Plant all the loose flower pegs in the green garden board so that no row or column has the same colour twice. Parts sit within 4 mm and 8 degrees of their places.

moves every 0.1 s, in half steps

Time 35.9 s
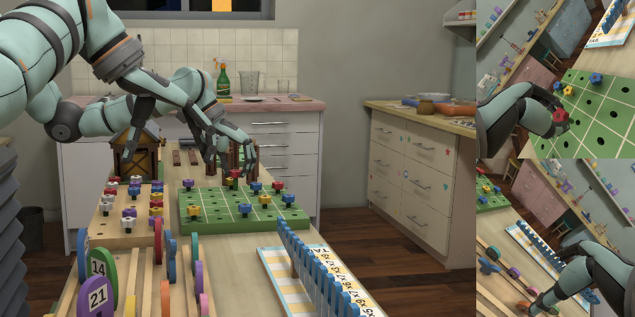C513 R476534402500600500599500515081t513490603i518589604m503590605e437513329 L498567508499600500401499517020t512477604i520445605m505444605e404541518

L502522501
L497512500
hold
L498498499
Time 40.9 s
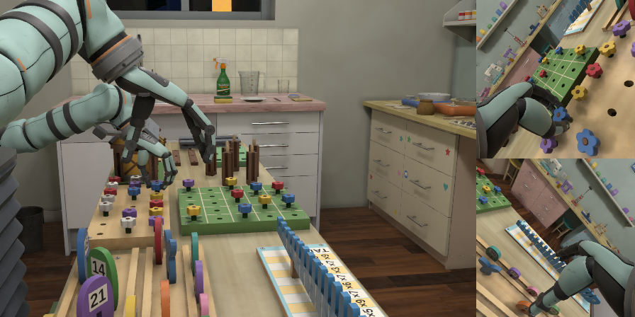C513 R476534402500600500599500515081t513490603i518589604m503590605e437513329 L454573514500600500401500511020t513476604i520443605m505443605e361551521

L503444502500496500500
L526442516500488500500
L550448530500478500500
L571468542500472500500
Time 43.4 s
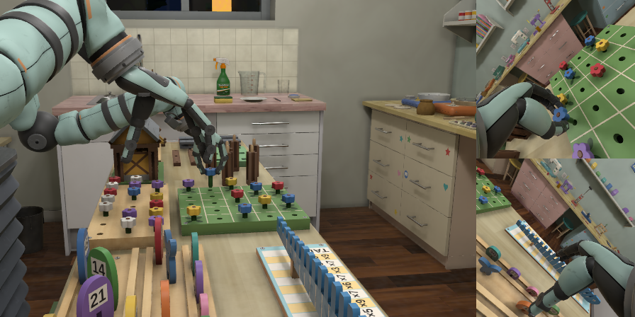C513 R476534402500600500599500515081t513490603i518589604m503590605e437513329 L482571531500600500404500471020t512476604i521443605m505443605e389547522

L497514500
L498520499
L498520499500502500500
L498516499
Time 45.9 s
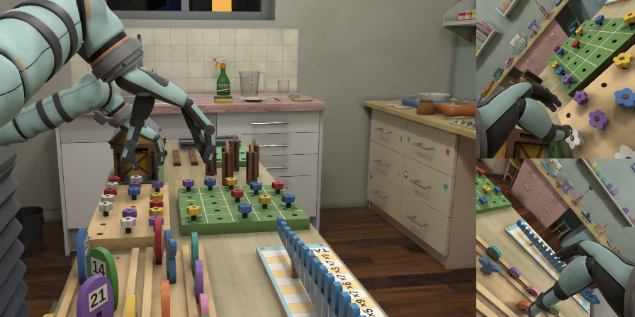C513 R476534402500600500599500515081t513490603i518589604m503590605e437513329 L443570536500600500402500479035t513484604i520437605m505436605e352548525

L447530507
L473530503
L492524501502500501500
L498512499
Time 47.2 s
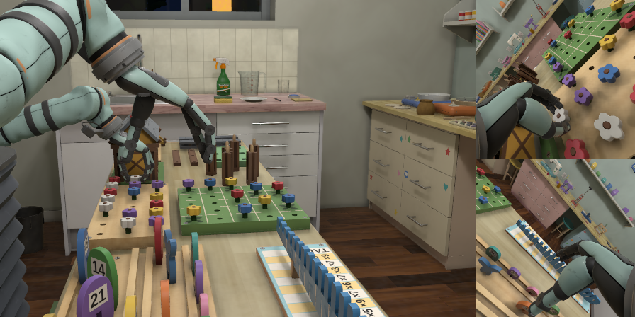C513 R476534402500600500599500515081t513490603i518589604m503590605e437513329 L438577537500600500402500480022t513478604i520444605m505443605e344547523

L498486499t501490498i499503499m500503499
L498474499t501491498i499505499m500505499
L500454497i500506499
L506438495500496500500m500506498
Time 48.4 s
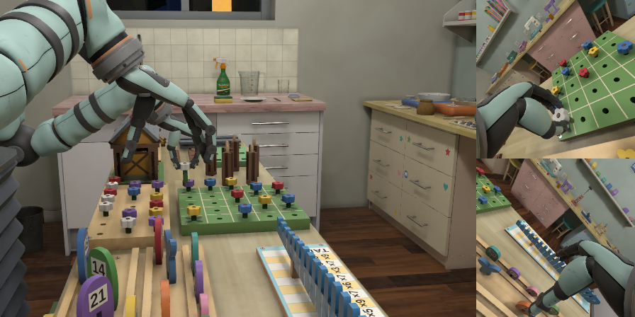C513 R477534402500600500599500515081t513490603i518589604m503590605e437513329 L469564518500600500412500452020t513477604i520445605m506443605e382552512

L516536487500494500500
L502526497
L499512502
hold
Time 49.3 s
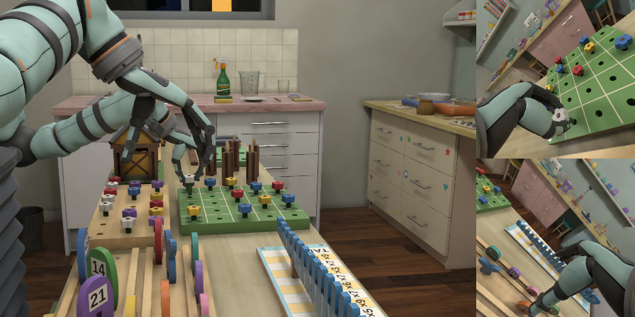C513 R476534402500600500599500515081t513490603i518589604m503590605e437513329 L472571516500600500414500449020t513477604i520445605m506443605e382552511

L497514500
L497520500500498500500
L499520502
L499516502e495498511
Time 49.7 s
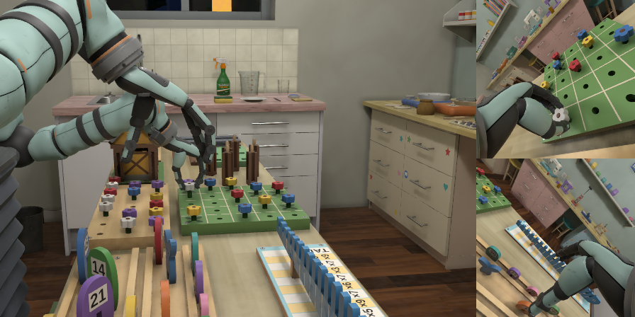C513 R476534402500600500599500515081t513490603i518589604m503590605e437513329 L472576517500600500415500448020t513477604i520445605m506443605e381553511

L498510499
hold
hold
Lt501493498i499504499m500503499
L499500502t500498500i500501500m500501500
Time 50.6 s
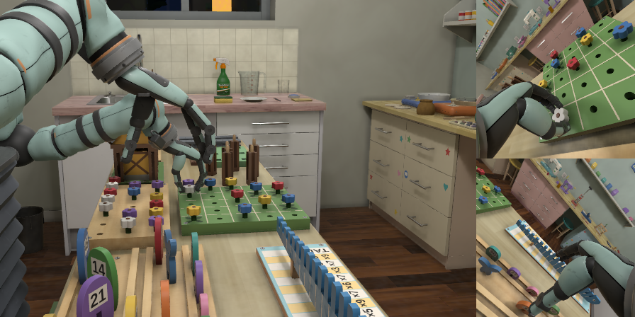C513 R476534402500600500599500515081t513490603i518589604m503590605e437513329 L472577517500600500414500448023t513479604i520443605m506442605e380552512

L498484499t500505500i500494500m500494500
L496474502t500505500m500496500
L482466505500504500500
L460462509500508500500
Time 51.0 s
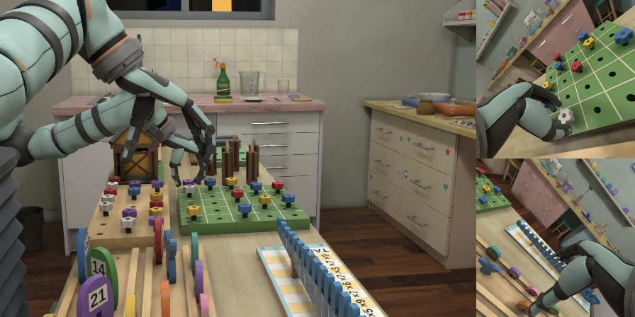C513 R476534402500600500599500515081t513490603i518589604m503590605e437513329 L471573517500600500414500449033t513483604i520437605m506437605e380553512

L431474518500514500500
L408490524500520500500t500501500e406496537
L397498526498522499500e390488543
L398502524500520500500e388480539
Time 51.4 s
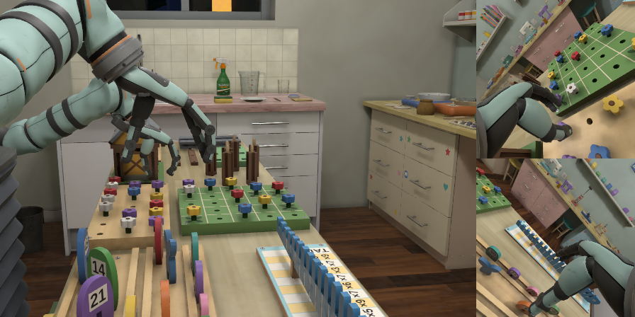C513 R476534402500600500599500515081t513490603i518589604m503590605e437513329 L455569521500600500409500459035t513484604i520437605m506437605e361552518

L421516518500516500500
L449530513499512502500
L474530506
L492524501
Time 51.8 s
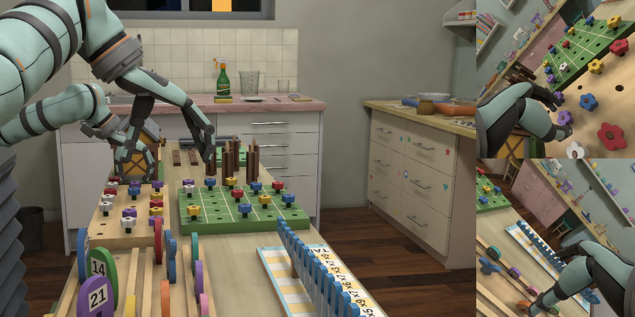C513 R476534402500600500599500515081t513490603i518589604m503590605e437513329 L440574524500600500405500470035t513485604i520437605m506437605e346548522

L497512500500500500500
hold
hold
hold
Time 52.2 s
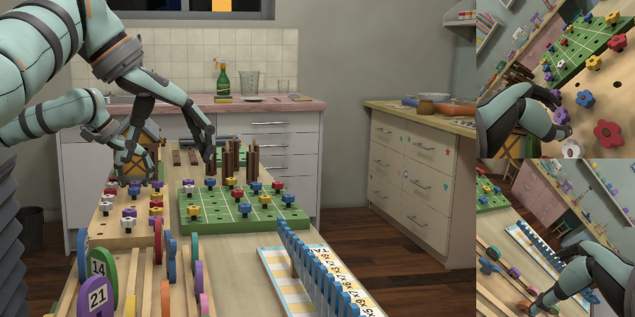C513 R476534402500600500599500515081t513490603i518589604m503590605e437513329 L439576525500600500405500470035t513485604i520437605m506437605e345548522

L498500499t500495500i500506500m500505500
Lt500489500i500511500m500511500
L498500499t500488500i500512500m500511500
Lt500498500i500501500m500501500
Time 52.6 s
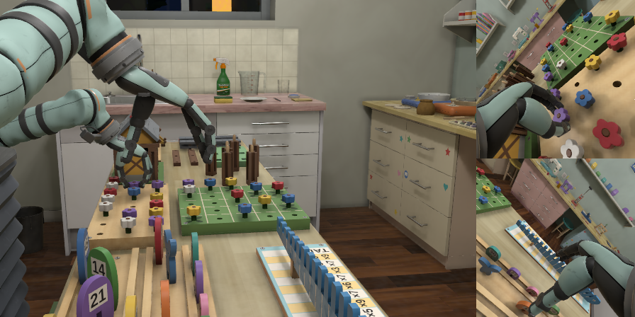C513 R476534402500600500599500515081t513490603i518589604m503590605e437513329 L440577524500600500405500470021t512479605i521445606m506444606e345548522

L498498499t501494499i499501499m499501499
L498496499t501490497i499503498m499503498
L500488500
L500476500t501489497i499507498m500506498
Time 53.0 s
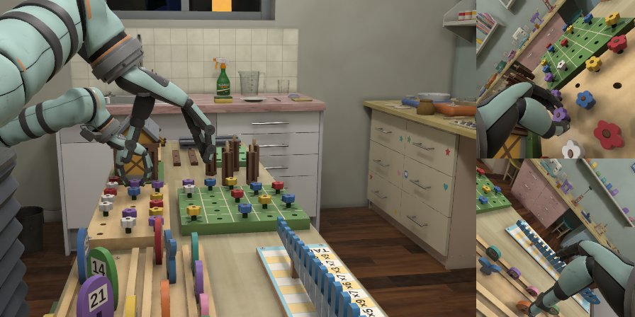C513 R476534402500600500599500515081t513490603i518589604m503590605e437513329 L440575524500600500405500470021t513477604i520443605m505444605e345548522

L500458500
L506444499t501491498
L531442497
L559448495500498500500
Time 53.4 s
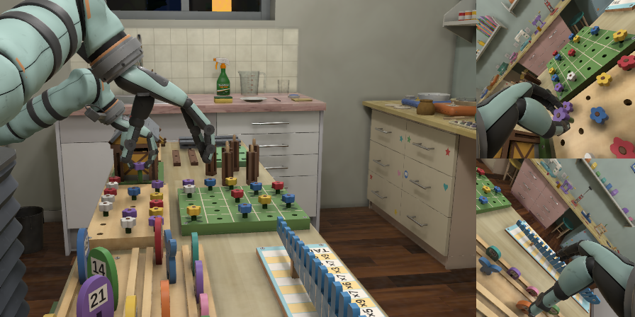C513 R476533402500600500599500515081t513490603i518589604m503590605e437513329 L445564524500600500405500470020t513477604i520444605m505444605e352548524

L582468494
L595488493
L601496492500498500500t500490497i499506499
L601496492
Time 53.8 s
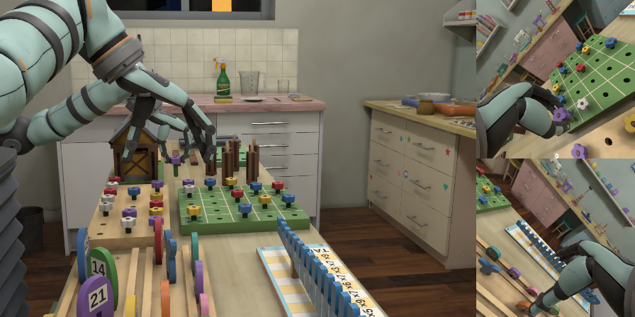C513 R476534402500600500599500515081t513490603i518589604m503590605e437513329 L463562523499600500405499468020t513477604i520444605m505444605e375549524

L602496490501498498500
L601498492
L599500491
L591506492500498497500
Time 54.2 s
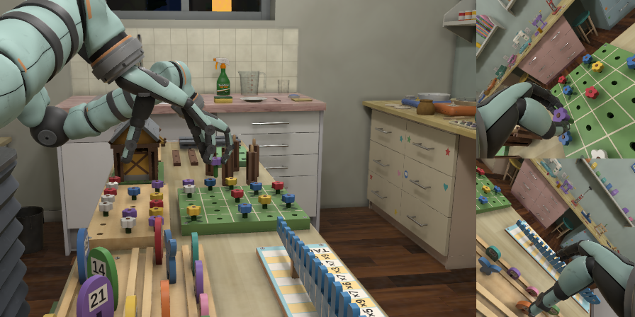C513 R476534402500600500599500515081t513490603i518589604m503590605e437513329 L489562521499600500406499467020t513477604i520444605m505444605e395544522

L565524494
L538538497
L516534499
L501522498
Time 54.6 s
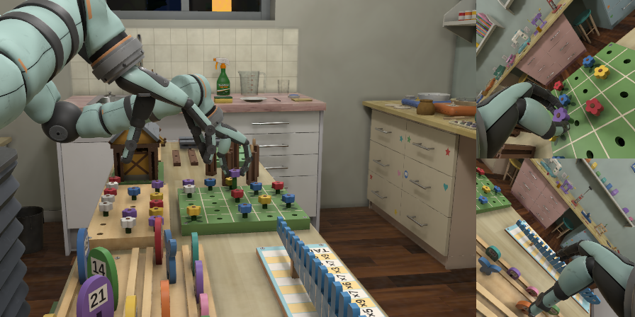C513 R476534402500600500599500515081t513490603i518589604m503590605e437513329 L497569520500600500406500467020t513477604i520444605m505444605e402541520

L497510500
L497502500
hold
hold
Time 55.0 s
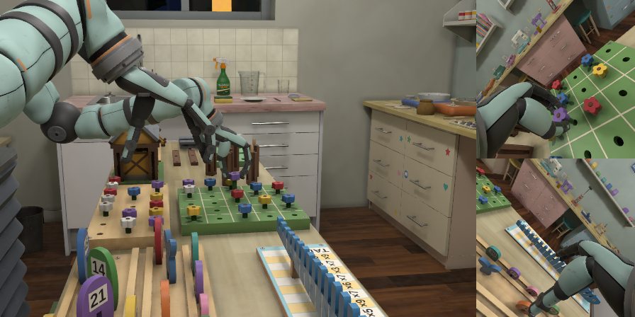C513 R476534402500600500599500515081t513490603i518589604m503590605e437513329 L497570520500600500406500467020t513477604i520444605m505444605e402541520

L497502500500502500500
L497508500500504500500
L497514500500506500500
L498520499498506499500
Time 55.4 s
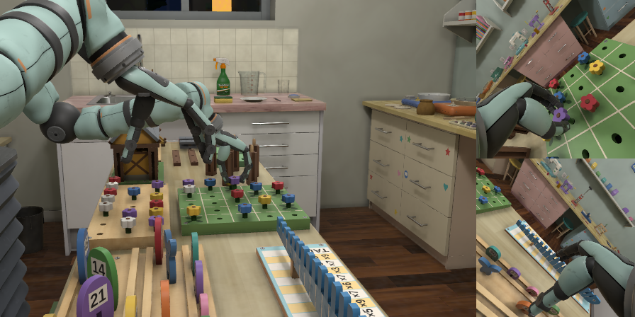C513 R476534402500600500599500515081t513490603i518589604m503590605e437513329 L496573520500600500405500470020t513477604i520444605m505444605e401541521

L498520499498504499500t499490498
L497518500500504500500
hold
hold
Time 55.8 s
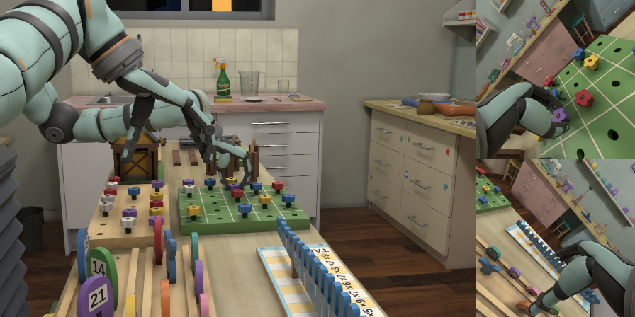C513 R476534402500600500599500515081t513490603i518589604m503590605e437513329 L496577520500600499404500472020t511478604i520445605m505444605e400542521

hold
L499500502t501492498i500504499m500503499
Lt500497500i500501500m500501500
Lt500501500i500499500m500499500
Lt500501500i500498500m500499500
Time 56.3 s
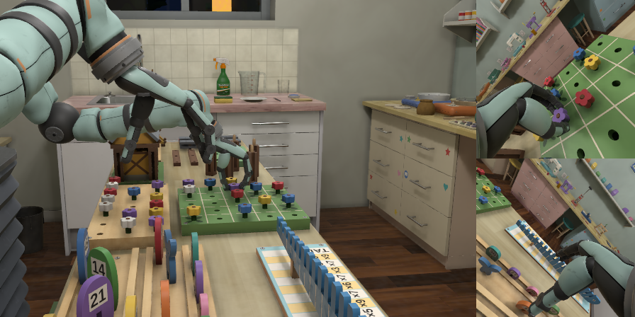C513 R476534402500600500599500515081t513490603i518589604m503590605e437513329 L496577520500600499404500472022t511479605i520444606m505444605e401542521

L498498499t500502500i500498500m500498500
L498492499t500502500i500497500m500497500
L498484499t500505500i500494500m500494500
L496476499t501505500
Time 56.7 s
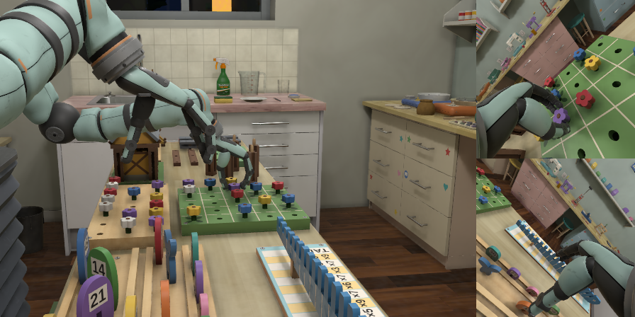C513 R476534402500600500599500515081t513490603i518589604m503590605e437513329 L497576520500600499404500472028t511481605i520441606m505440605e401542521

L482466497500504500500
L462460495500510500500
L432472492500518500500t501501500
L407490486500524500500e422516531
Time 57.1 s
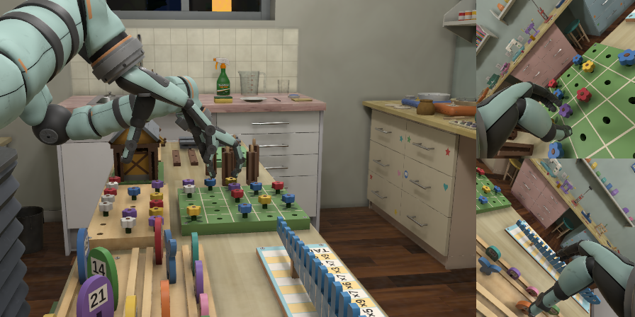C513 R476534402500600500599500515081t513490603i518589604m503590605e437513329 L488569519500600500402500480035t512485605i520437605m505437605e394544524

L395496486500526500500
L392498483499528502500
L392500483499528502500
L392500483499528502500
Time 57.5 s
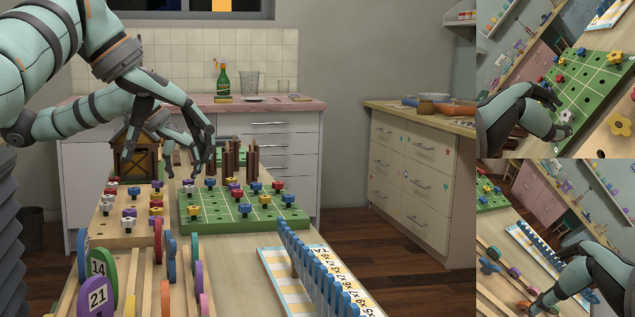C513 R476534402500600500599500515081t513490603i518589604m503590605e437513329 L468569516501600500400501497035t513485605i520437605m505437605e372545531

L394500484500528503500
L400502486499526502500
L422516489499520502500
L447530492500514500500e447496492
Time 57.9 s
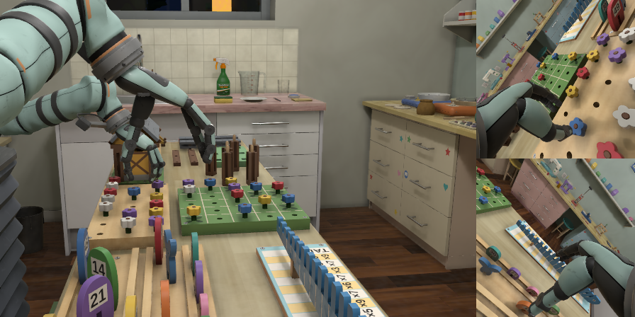C513 R476534402500600500599500515081t513490603i518589604m503590605e437513329 L445571513500600500402500518035t513485605i520437605m505437605e352542535

L475530494
L492522497499502502500
L498512499
hold
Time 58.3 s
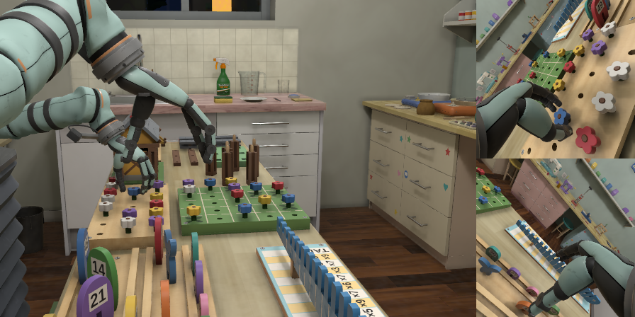C513 R476534402500600500599500515081t513490603i518589604m503590605e437513329 L442576512500600500402500522035t513485605i520437605m505437605e348543533

hold
hold
L497498500t500494500i500506500m500505500
L497500500t500488500i500512500m500511500
L500500500t500488500i500512500m500512500
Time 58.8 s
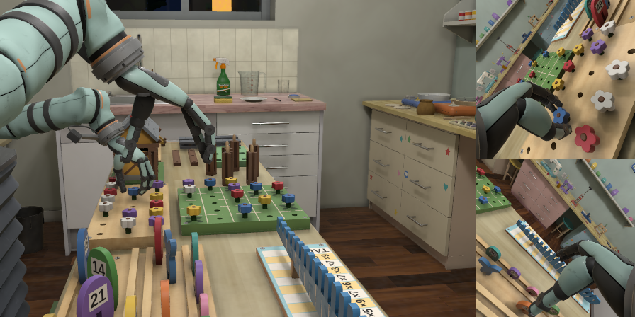C513 R476534402500600500599500515081t513490603i518589604m503590605e437513329 L441577512500600500402500522030t513482605i520440606m505439605e348542533

Lt500496499i499503499m500502499
L498496499t501493497i499501498m500501498
L498494499t501488496i499502498m500502498
L497488500t501489497i499504499
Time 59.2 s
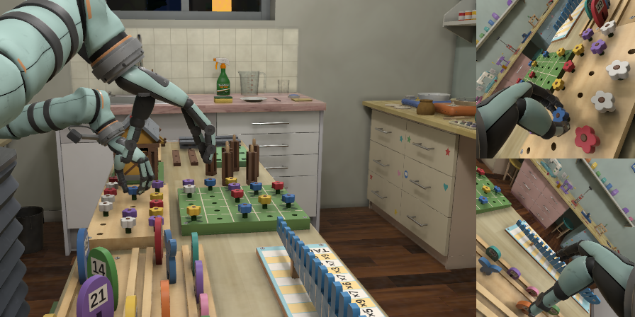C513 R476534402500600500599500515081t513490603i518589604m503590605e437513329 L441577512500600500402500521021t513478604i520444605m505443605e348542533

L497478500i499505499m500505499
L498460499t501492498
L505444496
L529442493500496500500m500505498
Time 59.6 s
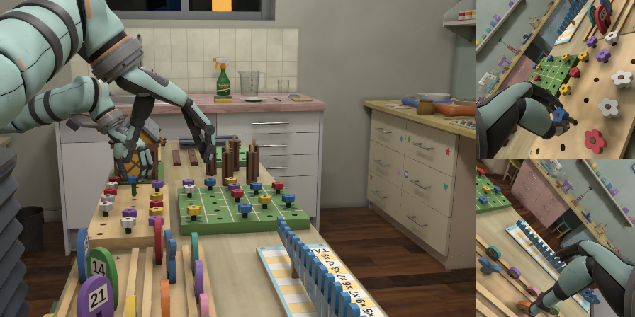C513 R476534402500600500599500515081t513490603i518589604m503590605e437513329 L442570512500600500402500521020t513477604i520444605m505443605e351541537

L556448486500492500500
L578468479500490500500e596514489
L592488476500490500500e600518472
L593498475501490498500
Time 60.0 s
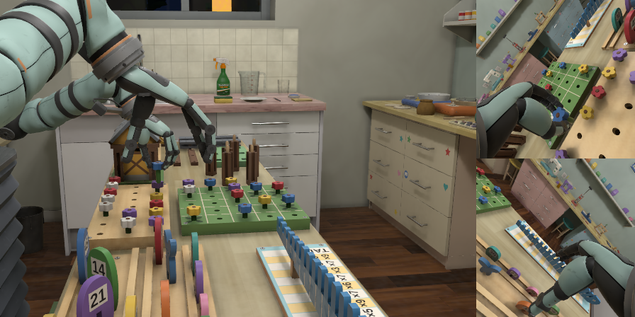C513 R476534402500600500599500515081t513490603i518589604m503590605e437513329 L456562509500600500401500515020t513477604i520444605m505443605e371543535

L586506477501490498500
L563524483500492497500
L535538488
L513532495501498498500
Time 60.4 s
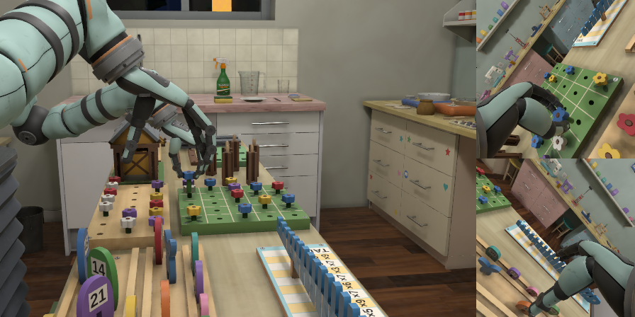C513 R476534402500600500599500515081t513490603i518589604m503590605e437513329 L473567504500600500400500509020t513477604i520444605m505444605e383544529

L501522498
L497510500
hold
Lt499491498
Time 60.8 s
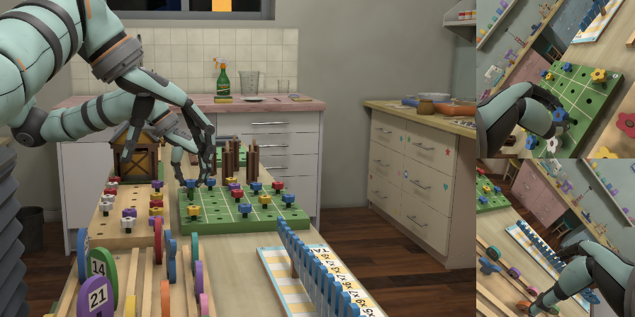C513 R476534402500600500599500515081t513490603i518589604m503590605e437513329 L473570504500600501400500509020t513477604i520444605m505444605e382545528

hold
L498498499
L497502500
L497508500
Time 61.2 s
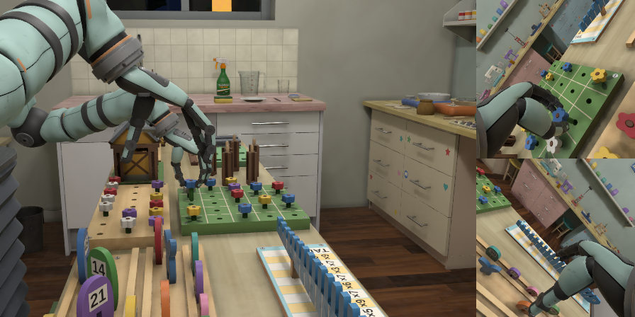C513 R476534402500600500599500515081t513490603i518589604m503590605e437513329 L473571504500600501400500509020t512477604i520445605m505443605e382545528

L497516500
L498520499
L498520499
L497518500
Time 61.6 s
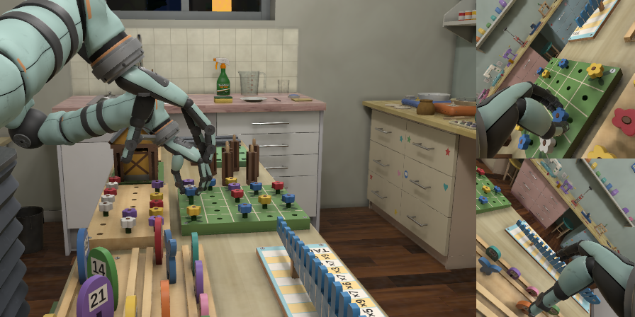C513 R476534402500600500599500515081t513490603i518589604m503590605e437513329 L473576504500600501400500509020t512477604i520445605m505443605e381546528

L497508500
Lt502491498i500504499
hold
hold
